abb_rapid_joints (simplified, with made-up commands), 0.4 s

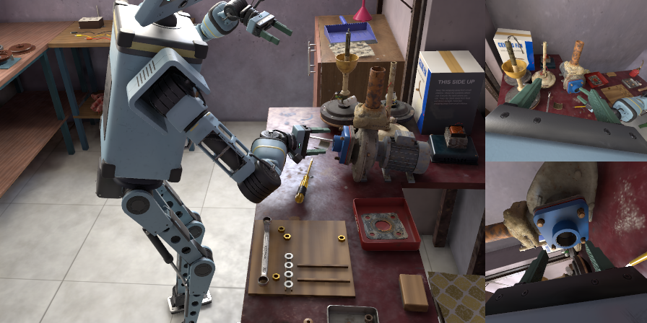R joints 56 29 -80 101 -38 -68 2, 551 -97 877, 98 4 -19, -18 -2 -98, 72. L joints 65 55 -28 130 -110 57 14, 491 167 1180, 64 -67 -39, -72 -69 0, 90. Torso joints 472. Base. Camera -49 -1456 1773, 18 82 -55, 97 -25 -6
T_ROB_R: MoveAbsJ [55.9,28.7,-79.9,101.3,-38.3,-68.3,2.4], v10, fine, tool0;
T_ROB_R: g_MoveTo 71.9;
T_ROB_L: MoveAbsJ [65.0,54.9,-28.2,129.5,-109.6,57.4,14.3], v10, fine, tool0;
T_ROB_L: g_MoveTo 90.0;
Set_torso [472.4];
Set_base [0.0,0.0,0.0];

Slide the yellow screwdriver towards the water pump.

T_ROB_R: MoveAbsJ [54.6,33.2,-76.3,114.3,-22.8,-74.9,-1.2], v150, fine, tool0;
T_ROB_R: g_MoveTo 41.9;
T_ROB_L: MoveAbsJ [65.1,54.9,-28.2,129.6,-109.6,57.5,14.3], v10, fine, tool0;
Set_base [-0.1,0.1,0.0];
